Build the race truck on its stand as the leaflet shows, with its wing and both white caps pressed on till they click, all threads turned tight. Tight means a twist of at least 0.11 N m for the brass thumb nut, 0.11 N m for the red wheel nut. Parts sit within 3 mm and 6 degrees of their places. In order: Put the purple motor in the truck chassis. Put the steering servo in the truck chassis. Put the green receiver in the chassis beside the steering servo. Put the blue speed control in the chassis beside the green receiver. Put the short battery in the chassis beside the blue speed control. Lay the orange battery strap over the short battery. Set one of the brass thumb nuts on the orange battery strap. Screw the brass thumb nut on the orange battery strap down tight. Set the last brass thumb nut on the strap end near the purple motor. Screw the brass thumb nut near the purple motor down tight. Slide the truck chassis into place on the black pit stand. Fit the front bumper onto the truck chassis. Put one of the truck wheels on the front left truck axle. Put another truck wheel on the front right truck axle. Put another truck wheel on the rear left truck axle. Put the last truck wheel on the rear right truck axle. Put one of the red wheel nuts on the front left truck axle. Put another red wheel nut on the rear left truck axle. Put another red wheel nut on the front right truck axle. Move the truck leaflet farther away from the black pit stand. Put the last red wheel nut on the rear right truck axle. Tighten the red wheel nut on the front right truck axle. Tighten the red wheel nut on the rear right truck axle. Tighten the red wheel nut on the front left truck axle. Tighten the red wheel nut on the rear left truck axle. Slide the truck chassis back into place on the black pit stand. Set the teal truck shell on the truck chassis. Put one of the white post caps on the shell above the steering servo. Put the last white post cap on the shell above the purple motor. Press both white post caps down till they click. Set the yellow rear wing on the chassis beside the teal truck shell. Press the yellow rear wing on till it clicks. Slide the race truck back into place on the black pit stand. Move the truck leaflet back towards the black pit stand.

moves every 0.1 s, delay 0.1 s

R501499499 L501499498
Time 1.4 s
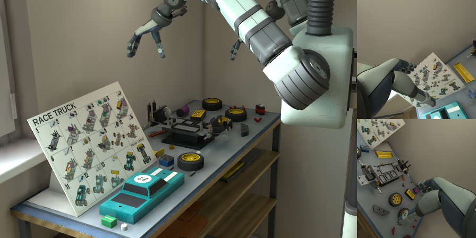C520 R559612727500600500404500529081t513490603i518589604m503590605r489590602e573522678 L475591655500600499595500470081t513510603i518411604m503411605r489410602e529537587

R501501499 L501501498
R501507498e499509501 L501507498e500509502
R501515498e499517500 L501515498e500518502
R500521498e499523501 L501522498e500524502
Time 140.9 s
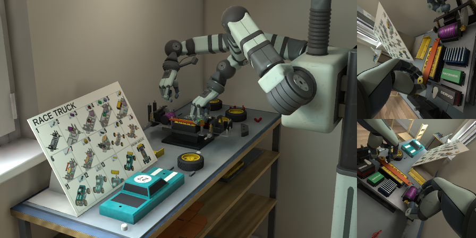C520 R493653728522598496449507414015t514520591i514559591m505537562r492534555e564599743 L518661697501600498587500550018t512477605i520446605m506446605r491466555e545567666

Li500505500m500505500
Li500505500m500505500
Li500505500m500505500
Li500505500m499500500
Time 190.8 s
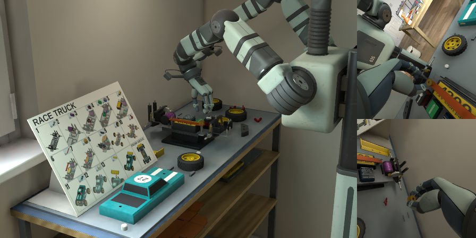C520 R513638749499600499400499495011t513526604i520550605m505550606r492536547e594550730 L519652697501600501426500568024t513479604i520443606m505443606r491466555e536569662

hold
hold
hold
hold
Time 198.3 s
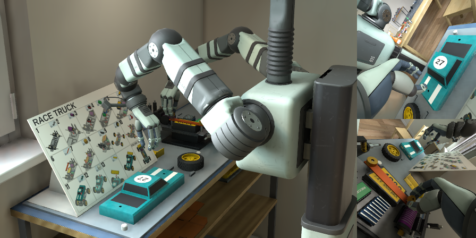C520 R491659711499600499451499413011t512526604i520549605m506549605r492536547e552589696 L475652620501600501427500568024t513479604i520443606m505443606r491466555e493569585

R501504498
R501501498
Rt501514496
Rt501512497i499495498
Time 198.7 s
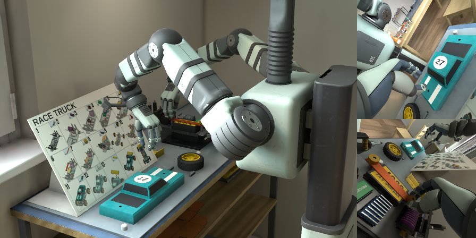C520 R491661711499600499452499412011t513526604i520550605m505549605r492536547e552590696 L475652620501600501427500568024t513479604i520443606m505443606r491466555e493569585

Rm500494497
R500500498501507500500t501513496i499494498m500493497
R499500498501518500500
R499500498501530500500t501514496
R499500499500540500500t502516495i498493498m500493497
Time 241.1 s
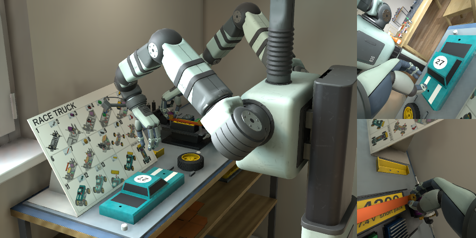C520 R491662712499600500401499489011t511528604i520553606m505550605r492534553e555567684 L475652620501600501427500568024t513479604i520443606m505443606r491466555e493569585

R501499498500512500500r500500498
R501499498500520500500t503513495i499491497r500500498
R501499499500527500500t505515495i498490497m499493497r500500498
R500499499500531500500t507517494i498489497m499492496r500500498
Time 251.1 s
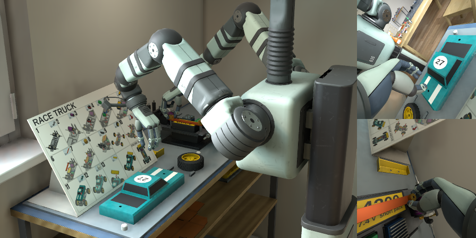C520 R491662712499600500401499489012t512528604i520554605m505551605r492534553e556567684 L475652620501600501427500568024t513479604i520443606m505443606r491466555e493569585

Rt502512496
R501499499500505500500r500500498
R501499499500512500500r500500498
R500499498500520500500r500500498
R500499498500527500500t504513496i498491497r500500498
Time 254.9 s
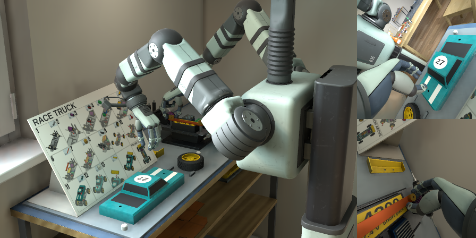C520 R491662712500600500400500502022t512522604i521560606m505555604r492534555e555565682 L475652620501600501427500568024t513479604i520443606m505443606r491466555e493569585

Rt500499500m500505501
Rt501500500m500505502
hold
Rt501504500i500497500m500499501
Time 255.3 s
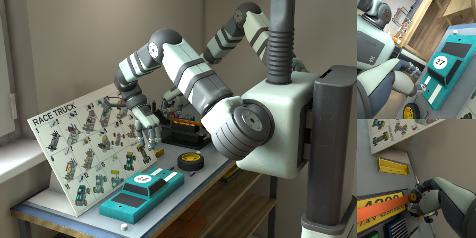C520 R491662712499600500401500489023t512521605i520558605m505556605r492534555e556567684 L475652620501600501427500568024t513479604i520443606m505443606r491466555e493569585

Rt500505500i500496500m500496501
Rt500505500i500496500m500496500
Rt500505500i500501500m500495500
Rt500505500i500501500m500499500
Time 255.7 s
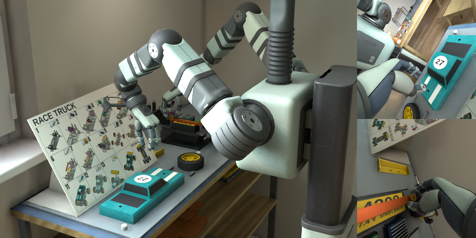C520 R491662712499600500401499489016t513526605i520555605m505553605r492534555e556567684 L475652620501600501427500568024t513479604i520443606m505443606r491466555e493569585

Rt500503499i500498499m500499499
Rt501508497i499494499m500496498r500501499
Rt501510496i499493498m499493497r500500497
Rt502512496i499493498
Rt502512496i499493498r500500498
R500499498500504500500t502513496r500500498
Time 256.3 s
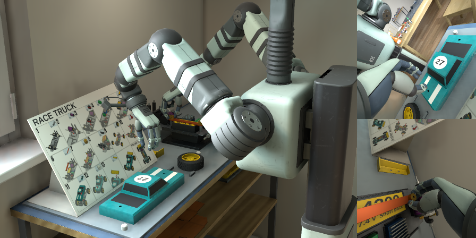C520 R491662712500600500401500489011t512529604i520554605m505551605r492534552e556567684 L475652620501600501427500568024t513479604i520443606m505443606r491466555e493569585

R500499499500512500500i499492499m500494498r500500498
R500499498500520500500t503514495i499492498r500500498
R500499498500527500500r500500498
R500499499500531500500t505515494i498492497m500494497r500500498
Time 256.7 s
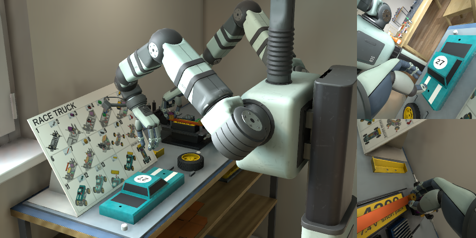C520 R491662712500600500400500505011t510529604i520554605m505550605r492534550e555565682 L475652620501600501427500568024t513479604i520443606m505443606r491466555e493569585

R501499499500533500500t508517494i498492498m500493497r500501498
R501499498500533500500t509517493i498492497m500492496
R500499497500533500500t510516494
R500499497500533500500t512515494i498492497r500501499
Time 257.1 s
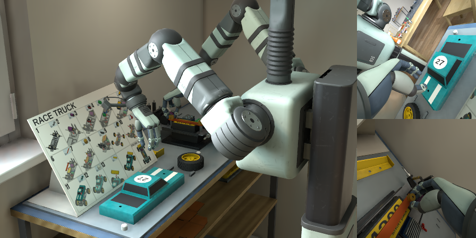C520 R491662713500600500415500553006t507532602i520553605m505548604r492535548e550560672 L475652620501600501427500568024t513479604i520443606m505443606r491466555e493569585

R499498496500533500500t507513495i499491497m500497499
R498498496500529500500
R497498496500524500500i499492498r499501500
R497498496500517500500i499492498m500496499
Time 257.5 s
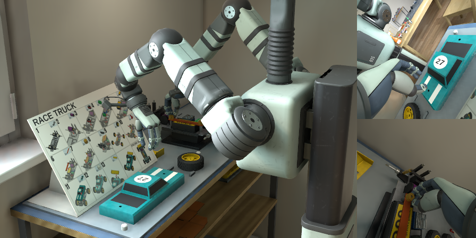C520 R492663713500600500446500584000t507537601i520551604m505545603r492536547e543560664 L475652620501600501427500568024t513479604i520443606m505443606r491466555e493569585

R498498496500508500500t507511496
R498499496500502500500i499492497
Rt507512496m499495498
hold
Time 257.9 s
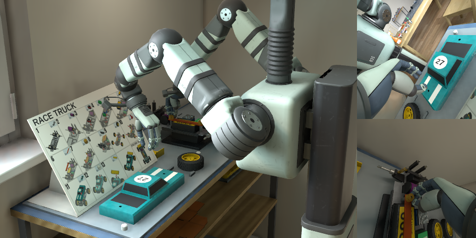C520 R492663713501600500456500590000t507537601i520550604m505545603r491536547e541561663 L475652620501600501427500568024t513479604i520443606m505443606r491466555e493569585

Rt507510497i498493498m500496498
Rt507500500i499499499m500503500r501498503
Rt506488502i500505500m501510501r500500505
Rt506485503i500507501m500511502r501498506
Rt507484503i500507501r500499506
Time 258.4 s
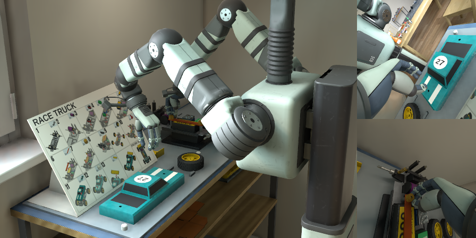C520 R492662713501600500456500590008t507532602i520553604m505551604r491535551e541561662 L475652620501600501427500568024t513479604i520443606m505443606r491466555e493569585

Rt507487502i500503501
Rt506491501i500502500
Ri500502500
Ri500503500
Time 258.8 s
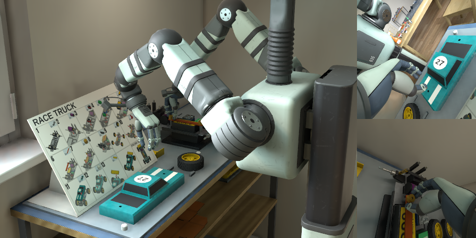C520 R491662712500600500456500590026t514518605i520556605m505557605r491534556e541561662 L475652620501600501427500568024t513479604i520443606m505443606r491466555e493569585

Rt501499500
Ri501503501
Rt500501500i501503501
Ri501504501
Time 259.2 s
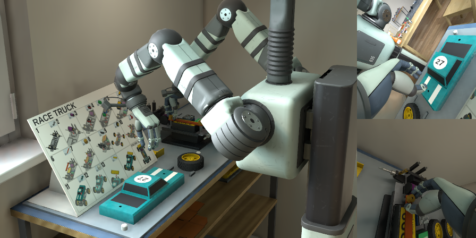C520 R491662712500600500456500590026t515518605i520556605m505557605r491534556e541561662 L475652620501600501427500568024t513479604i520443606m505443606r491466555e493569585

Rt499502500
hold
R500501499500493500500t498502500
R500501499500481500500t498502500i501504501
R500501499499467499500t498502500
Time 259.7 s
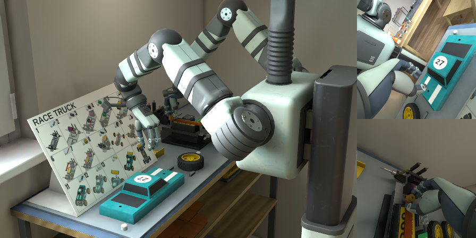C520 R491662712500600500446500584024t514520605i520557605m505557605r491534556e543560664 L475652620501600501427500568024t513479604i520443606m505443606r491466555e493569585

R500501499499455499500t498502500i501504501
R500501500500448500500i501504501
R501501500500446501500
R501501500500450501500i500501500
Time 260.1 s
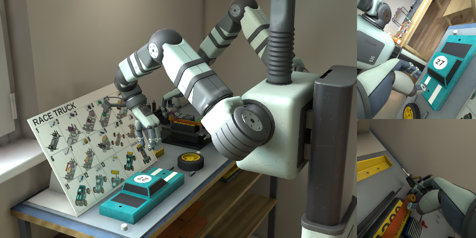C520 R491662712500600500405500533023t513522604i521560606m505555605r491534556e553561677 L475652620501600501427500568024t513479604i520443606m505443606r491466555e493569585

R501501499500457501500i499498499m500503500
R501500499500471501500i499497499m501504501
R501501499500485500500
R501500499t500499500m501504501
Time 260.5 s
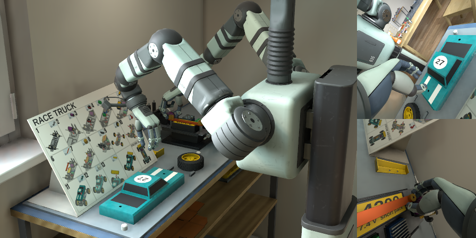C520 R491662712499600500400499490022t512522604i520558605m505555604r491534556e556567684 L475652620501600501427500568024t513479604i520443606m505443606r491466555e493569585

hold
Rm500504502
Rt500504500i500497500m500498501
Rt500505500i500496500m499496501
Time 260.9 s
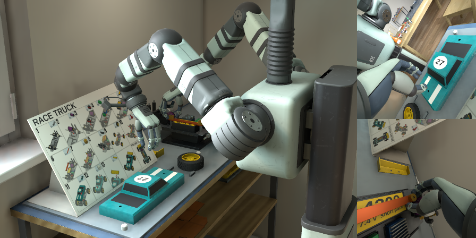C520 R491662712499600500401499489022t512522604i520557605m506557605r491534556e556567684 L475652620501600501427500568024t513479604i520443606m505443606r491466555e493569585

Rt500505500i500496500m499495500
Rt500505500m500494500
Rt500505500i500501500m500499500
Rt500501500i500499500m500499500
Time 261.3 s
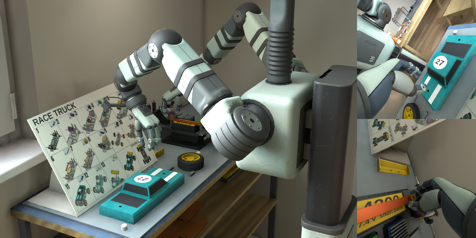C520 R491662712500600500401500489014t512528605i520555605m505553606r491534556e556567684 L475652620501600501427500568024t513479604i520443606m505443606r491466555e493569585

Rt501507498i499495499m500496498r500500499
Rt502514495i499490497m499491496r500500497
Rt502518492i498489496m499489495
Rt502515494i498491497m500492496r500500498
Rt503511496i499493498m500495498r500500498
Rr500500498
R501499498500505500500r500500498
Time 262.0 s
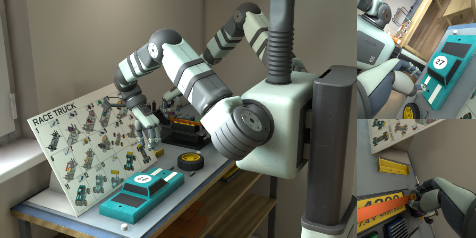C520 R491662712500600500401500489011t512529604i520554605m505551605r491534552e556567684 L475652620501600501427500568024t513479604i520443606m505443606r491466555e493569585

R500499498500512500500r500500498
R500499498500520500500
R500499499500527500500t504513495i498492497m500494497r500501498
R500499499500532500500t506515494i497491497m500493497r500501498
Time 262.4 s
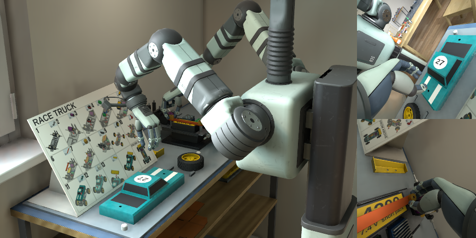C520 R491662712500600500400500509011t509529604i521554605m505551605r491534550e555563680 L475652620501600501427500568024t513479604i520443606m505443606r491466555e493569585

R501499498500533500500t508517494i497490497m500492497r500501498
R501499498500533500500t509517494
R500499498500533500500r500501499
R500499498500533499500t512516494m499492496
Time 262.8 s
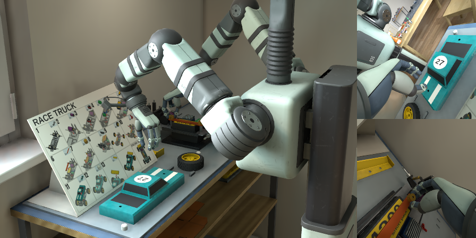C520 R491662713500600500415500553006t507532603i519552605m505549605r491536548e550560672 L475652620501600501427500568024t513479604i520443606m505443606r491466555e493569585

R499498496500532500500t507513495i499491497m500495498
R498498495500530500500
R498499495500525500500
R497499495500517500500t506511496i499491498
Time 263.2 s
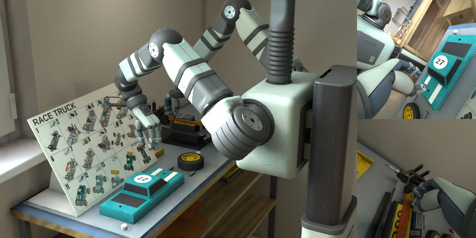C520 R492663713501600500447500585000t508537601i519550604m506545603r491536547e543560664 L475652620501600501427500568024t513479604i520443606m505443606r491466555e493569585

Rm499495498
Rt507511496
R497499495t507512496i499491497m499494498
Rm500493497
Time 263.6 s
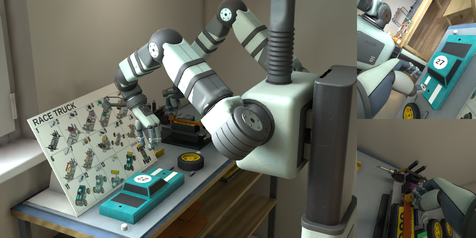C520 R492662713501600500456500590000t508538601i520549605m505546604r491536547e541561663 L476652620501600501427500568024t513479604i520443606m505443606r491466555e493569585

Rt507509496i499493497m500495497
Rt506499500i499499499m500502500r500499503
Rt505488502i500506500m500509501r500498506
Rt505485503i500508501m500511502r500499506
Rt506484503i500508501m500509501r500499505
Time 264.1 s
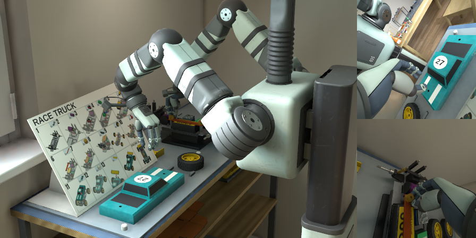C520 R492662713501600500456500590007t507532602i520552605m505551605r491535551e541561663 L475652620501600501427500568024t513479604i520443606m505443606r491466555e493569585

Rt507487502i500504500r500499503
Rt506491501
Rt502496500
Rt501499500
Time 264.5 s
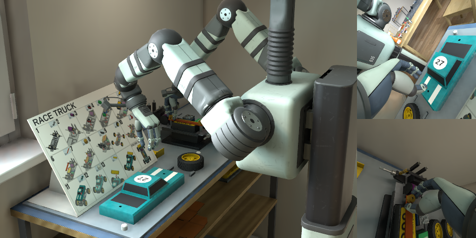C520 R491662712501600500456500590026t514518605i519556605m505557605r492534555e541560662 L475652620501600501427500568024t513479604i520443606m505443606r491466555e493569585

Ri501503501
Rt500501500
Rt499502500i501504501
hold
Rt499502500
Rt499502500i501504501
R500501499500493500500t499502500
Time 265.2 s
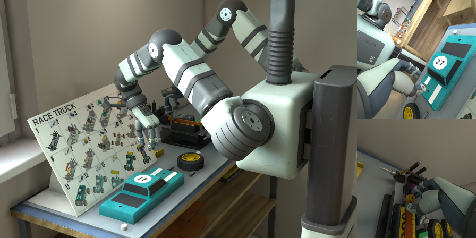C520 R491662712501600500456500590024t514520605i520556605m505557605r492534555e541560662 L475652620501600501427500568024t513479604i520443606m505443606r491466555e493569585

R500501499500481500500t499502500i501505501
R500501500500467500500t498502500
R500501500500456500500
R501501499500449500500
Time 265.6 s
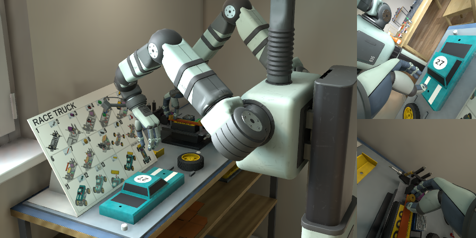C520 R491662712500600500424500565022t513522605i520557605m505557605r492534555e548559670 L475652620501600501427500568024t513479604i520443606m505443606r491466555e493569585

R501501499500446500500
R501501500500450501500i500501500
R501501500500458501500t499499500i499497500
R501501500500470500500t499498500i499497499
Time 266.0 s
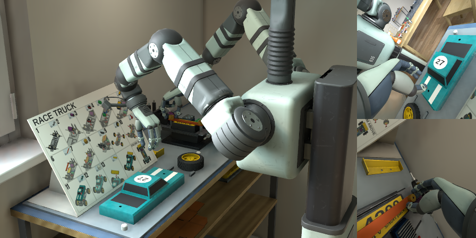C520 R491662712499600500400499502022t513523604i520560606m505556604r492534555e556565682 L475652620501600501427500568024t513479604i520443606m505443606r491466555e493569585

R501501499500485500500m500503501
Rt500499500
R501500498m500505502
hold
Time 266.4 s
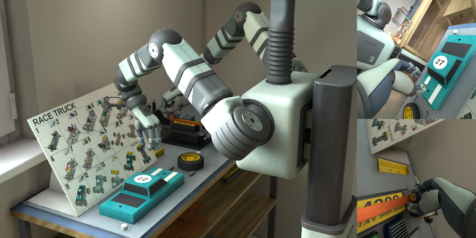C520 R491662712499600500401499490022t512521605i520558605m505555604r492534555e556567684 L475652620501600501427500568024t513479604i520443606m505443606r491466555e493569585

Rt501504500i500497500m500499501
Rt501505500i500496500m500497501
Rt500505500i500496500m500496500
Rt500505500i500501500m500496500
Rt500504500m500495500
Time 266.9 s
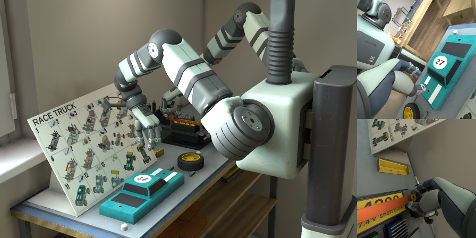C520 R491662712499600500401499489015t512526605i520555605m505552605r492534555e556567684 L475652620501600501427500568024t513479604i520443606m505443606r491466555e493569585

Rt500503499i500498500m500499500
Rt501509497i499494499m500496498r500500499
Rt501510496i499493498r500500497
Rt502511496m500494497
Rt502512496i499493498r500500498
R501499498500504500500r500500498
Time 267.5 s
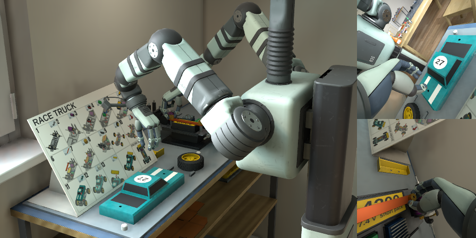C520 R491662712499600500401499489011t512529604i520555605m505551605r492534552e556567684 L475652620501600501427500568024t513479604i520443606m505443606r491466555e493569585

R501499498500512500500r500500498
R500499498500520500500r500500498
R500499499500528500500
R500499499500531500500t506514495i499493498m500494497r500501498
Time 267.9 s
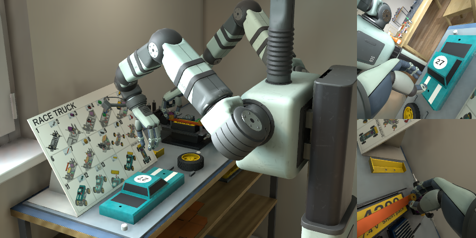C520 R491662712500600500401500516011t509529604i520554605m505551605r492534550e555563681 L475652620501600501427500568024t513479604i520443606m505443606r491466555e493569585

R500499498500532500500t507515495i499492498m499493497
R500499497500532500500t508517493i499492497m499492496r500501498
R500499497500533499500t510516494
R500498497500533499500t512517494i498491497r500501499
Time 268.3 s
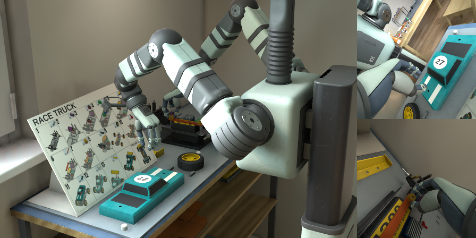C520 R492663712500600500419500558003t507534602i521553605m504545602r491535548e550560672 L475652620501600501427500568024t513479604i520443606m505443606r491466555e493569585

R499498497500533500500t508513496m500498500r500501499
R498498496500530501500t506512496i498491498r500501499
R498499496500525500500m500497499
R498499496500517500500t507511495i498491497m500495498
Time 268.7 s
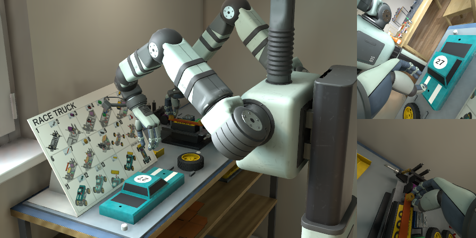C520 R492663713501600500449501586000t507537601i520551605m504546603r491536547e543560664 L475652620501600501427500568024t513479604i520443606m505443606r491466555e493569585

R498499497500509500500t508512495
hold
hold
R497499496500499500500
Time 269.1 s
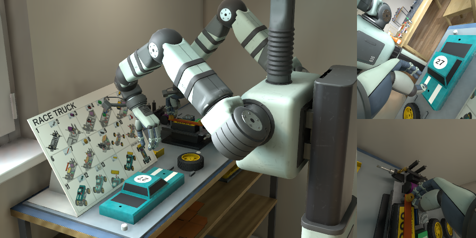C520 R492663713501600500457500590000t508537601i519550604m505545603r491536547e541561663 L476652620501600501427500568024t513479604i520443606m505443606r491466555e493569585

Rt507509497i499493498m500497499r500500501
Rt506500500i500499500m500503501r500499504
Rt505488503i501505501m501509502r500498507
R497499495t505485503i501507501m501511502r500500506
Rt506484502i501507500r500499504
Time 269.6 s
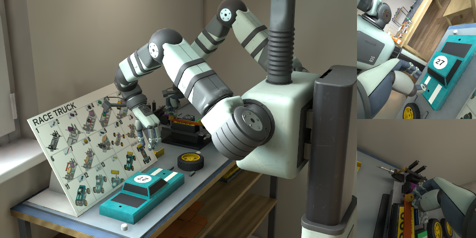C520 R492662713501600500457500590007t507532603i520553605m505551605r492534552e541561662 L475652620501600501427500568024t513479604i520443606m505443606r491466555e493569585

Rt507487501i500504500r500499503
Rt506491501
hold
hold
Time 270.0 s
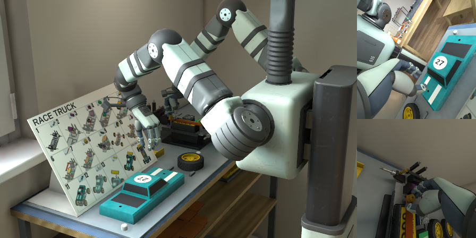C520 R491662712501600500456500590027t515517604i520556605m506557605r492534556e541561662 L475652620501600501427500568024t513479604i520443606m505443606r491466555e493569585

Rt499503500
Rt497505500i501503501
hold
Rt498504500
Rt497504499
Ri501503501
R500500501500493500500t497504499
